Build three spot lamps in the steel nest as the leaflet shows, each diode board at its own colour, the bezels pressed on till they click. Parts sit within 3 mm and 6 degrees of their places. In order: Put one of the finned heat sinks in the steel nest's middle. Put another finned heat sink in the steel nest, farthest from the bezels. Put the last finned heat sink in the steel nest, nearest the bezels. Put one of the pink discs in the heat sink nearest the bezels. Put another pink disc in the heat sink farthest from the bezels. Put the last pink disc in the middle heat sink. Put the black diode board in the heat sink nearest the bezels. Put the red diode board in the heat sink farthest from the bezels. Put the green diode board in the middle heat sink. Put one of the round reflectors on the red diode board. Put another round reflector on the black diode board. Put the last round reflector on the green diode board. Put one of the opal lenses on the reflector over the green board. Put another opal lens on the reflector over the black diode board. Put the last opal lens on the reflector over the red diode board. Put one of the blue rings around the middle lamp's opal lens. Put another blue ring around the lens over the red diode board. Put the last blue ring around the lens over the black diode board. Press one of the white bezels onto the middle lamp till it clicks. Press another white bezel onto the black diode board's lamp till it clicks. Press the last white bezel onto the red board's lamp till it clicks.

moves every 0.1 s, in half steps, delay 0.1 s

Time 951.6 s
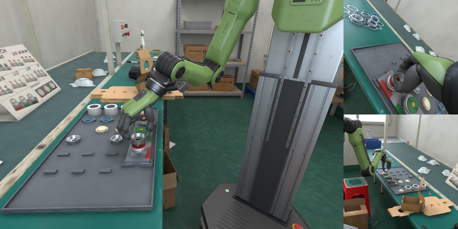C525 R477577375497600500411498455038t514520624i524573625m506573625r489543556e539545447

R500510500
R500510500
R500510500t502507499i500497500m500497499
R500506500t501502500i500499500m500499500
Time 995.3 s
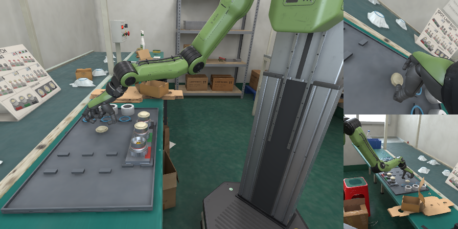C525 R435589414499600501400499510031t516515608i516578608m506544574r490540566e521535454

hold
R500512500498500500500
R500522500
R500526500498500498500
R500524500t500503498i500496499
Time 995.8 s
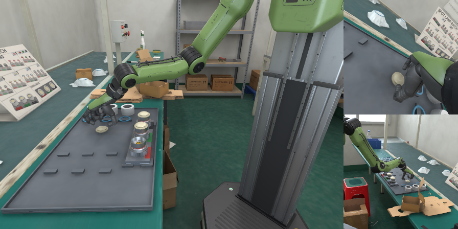C525 R435592414500600500400500510031t516515608i516578608m506544574r490540566e522536453

R500516500498500500500t501505498i501495499
R500508500
R500504500t501505500i501495500
Rt500504500i500495500
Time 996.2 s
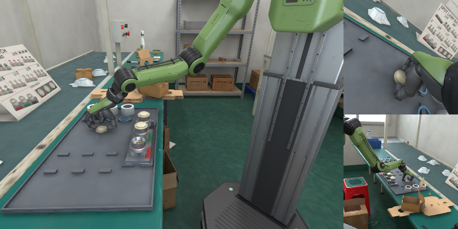C525 R435595414500600499400500510024t517519606i517574607m506544574r490540566e522536453

Rt499499500i500499500
Rt499502499i500498499m500500499r500501499
R504498496t500505499i501495498m500500497r500500497
R519484483502492500500t501506499i501494498
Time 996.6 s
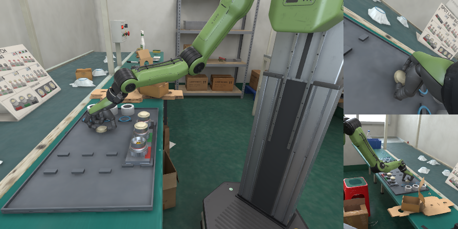C525 R435595414500600499400500510024t516519607i516573608m506544574r490540565e522536453

R534466466502484502500m500500497r500500497
R551452451504478502500t500507498i501493498m500500497r500500497
R562444442504474502500m500500497
R566444436504470502500m500500497r500501497
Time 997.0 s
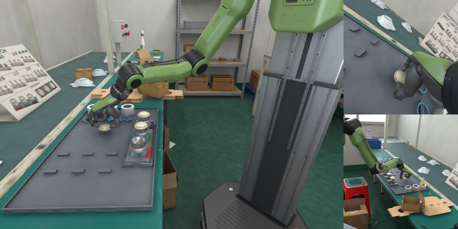C525 R443588407499600501400499498024t517519607i517573608m506544569r490540561e527539454

R566444432502470500500
R568448430502470500500m500500497r500501497
R568450430502470500500
R570456428500468498500m500500497r500501498
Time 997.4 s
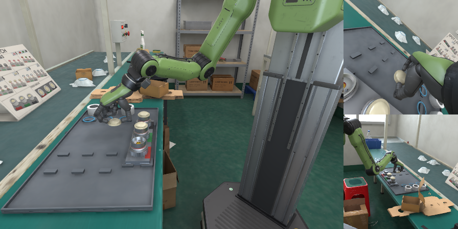C525 R457576393497600502403498476024t517519607i517573608m506544566r490541558e534542450

R573466426500468498500
R572490428498468496500
R566518434498470496500m500501499r500501499
R545542455498480496500
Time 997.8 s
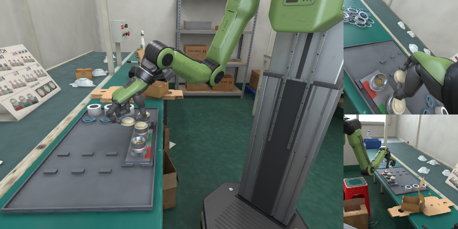C525 R472571379498600501411499454024t517519607i517573608m506544564r490542557e543546440

R523552477498490498500
R508538492
hold
hold
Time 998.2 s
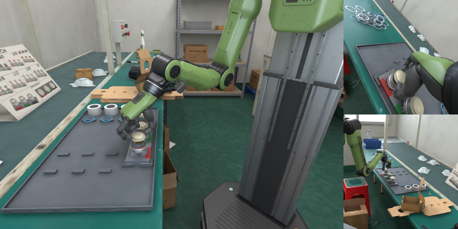C525 R476579374499600500415499447024t517519607i517573608m506545563r490543556e547547439

hold
R502502498
R502506498500500498500
R500508500
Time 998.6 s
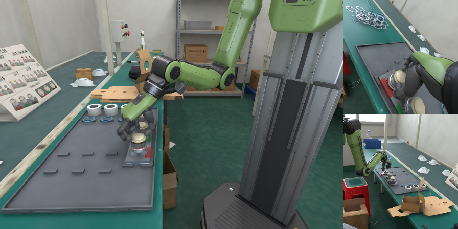C525 R477580374500600500415500447024t517519607i517573608m506545563r490543556e547547439

R500508500t500505499i501495499
R500506500t500502500i500498500
Rt500499500i500501500
Rt499498500i499502499
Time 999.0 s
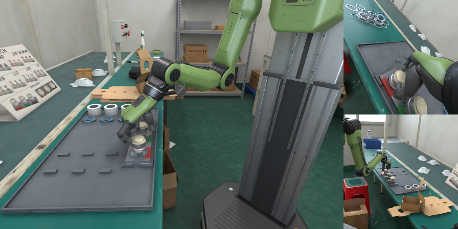C525 R477581374500600500415500448025t517519607i517573608m506545563r490543556e547547439

Rt499496502i500504500
Ri499506501m500499504r500499503
Rt500497501m500500506r500498506
Ri499502501m500500506r500497507
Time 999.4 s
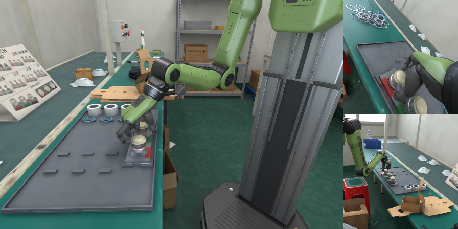C525 R477581374500600500415500448031t516515609i516579609m506544567r490542559e547547439

Rm500500506r500499506
Rm500499505r500500504
Rr500500503
Rm500500502
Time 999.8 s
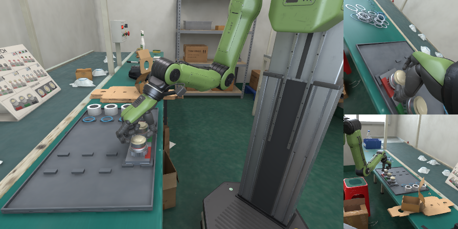C525 R477581374500600500415500448032t516514608i516579609m506543573r490540565e547547439

hold
R498496502500502500500
R491474513500506500500
R480454529500514502500
R463458552500524502500
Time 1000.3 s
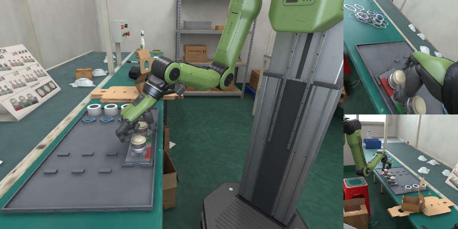C525 R475577376500600500413500450032t516514608i516579609m506544574r490540566e545547441

R450474571500532502500
R443490581500536502500
R443504583500538500500
R443512585502538500500
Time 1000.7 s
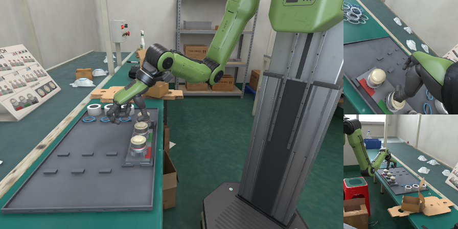C525 R465573391498600500404498472032t516514608i516579609m506544574r490540566e536543452

R443514583502538502500
R443516583500538502500
R443520585500538502500
R443522585500538502500
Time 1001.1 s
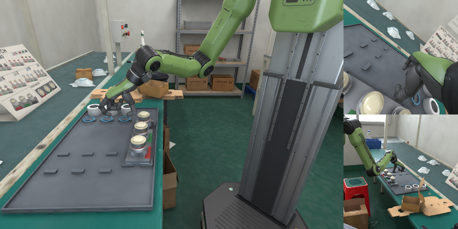C525 R453577408498600501400498500032t516514608i516579609m506544574r490540566e530538462

R443524583500538502500
R441528583500538500500
R443530581500536500500
R454532569500530500500
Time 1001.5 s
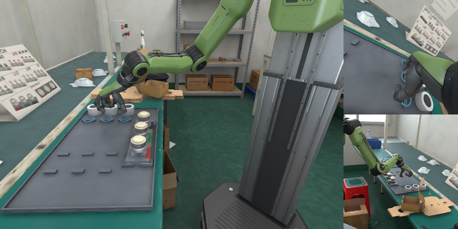C525 R441583425498600501404498528032t516514608i516579609m506544574r490540566e523534465

R467530550498522500500
R484518529
R495504512500504500500
hold
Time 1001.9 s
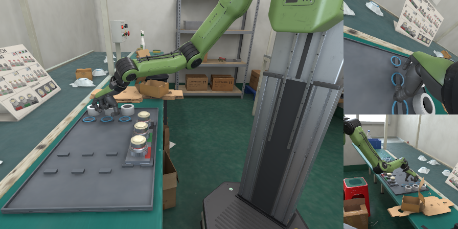C525 R435588434499600500409499540032t516514608i516579609m506544574r490540566e521532464

hold
hold
hold
R500512500
R500524500498498500500
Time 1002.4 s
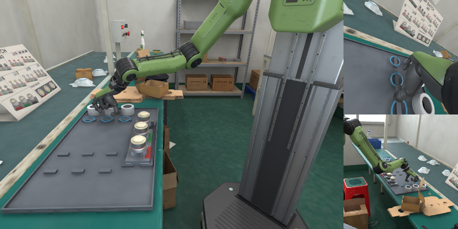C525 R435588434499600500409499541032t516514608i516579609m506544574r490540566e521532464

R500526498498498498500
R500524500498500498500t500504498i501496498
R498516500t500505498i501495498
R500508500
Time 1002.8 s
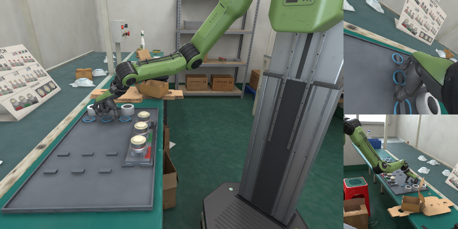C525 R435594434500600499408501540029t516516607i516577608m506544574r490540566e521533463

R500502500t501505499i501495500
Rt500503500i500498501
Rt500502500i500498500
Rt500504499i500495499m500500497r500500498
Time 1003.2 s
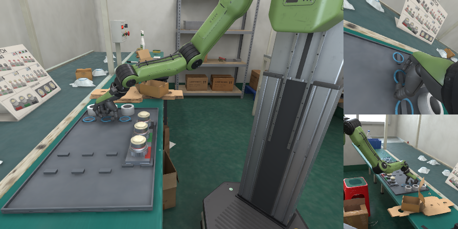C525 R435594434500600498408501540025t516519607i516575608m506544574r490540566e521533463

R502498498500498500500t501506498i501493497r500500497
R511478491502494502500m500500497
R521458479504490502500t500507498m500500497r500500497
R540448462504482502500i501493498m500500497r500500497
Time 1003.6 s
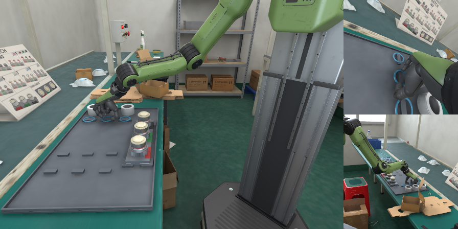C525 R436591433499600499407499537025t517519607i516574608m506544571r490540563e522533465

R557448447504472502500m500500497
R566454440504468502500m500500497r500501497
R568462436502466500500
R570470434502466498500m500500497r500501497
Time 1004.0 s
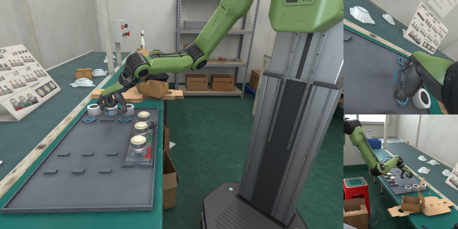C525 R448580422497600502402497518025t516519607i516575608m506544567r490541559e529536469

R570474432500466498500
R570478432500466498500m500500497r500501498
R570484434500466498500
R570490434500466496500
